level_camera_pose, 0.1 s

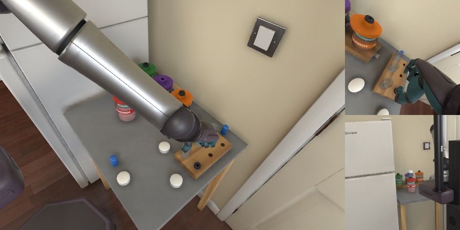R 112 517 342, 1 100 -1, 79 0 61, 25, tips 16 19 107, 17 75 108, 6 44 74, -10 40 66, -21 39 59. Camera 630, 5 74 67, 100 -7 0
R528629336501600499579500561025t500500500i500500500m500500500r500500500l500500500

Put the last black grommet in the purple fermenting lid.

R532642327500600500579500561025t500499500l501500499
